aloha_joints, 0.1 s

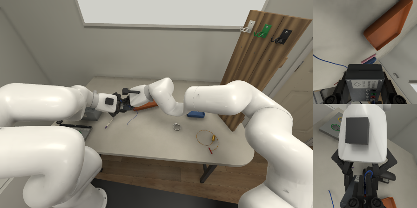R joints 28 27 27 93 60 27 -121, 485 260 1039, 3 86 -51, 85 24 47, 3. L joints -69 -24 46 143 79 74 18, 496 295 985, 45 -68 -57, 83 9 55, 49. Camera -20 13 1512, 73 11 -68, 15 -99 0
[-1.199, -0.412, 0.811, 2.487, 1.378, 1.284, 0.312, 0.55, 0.482, 0.470, 0.465, 1.615, 1.055, 0.467, -2.113, 0.03]

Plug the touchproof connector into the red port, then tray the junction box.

[-1.199, -0.412, 0.811, 2.487, 1.378, 1.284, 0.312, 0.44, 0.475, 0.474, 0.466, 1.615, 1.059, 0.470, -2.122, 0.00]
